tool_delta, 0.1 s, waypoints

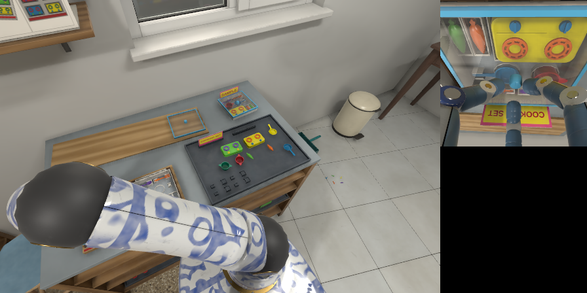R -411 705 266, -13 91 38, -98 -17 6, 23, tips 0 -20 146, 18 10 146, -16 9 145. Base. Camera 780, 0 79 61, 100 0 0

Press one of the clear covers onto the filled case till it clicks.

R480482484499500513477t500511495i487492493m512493493 B500500500
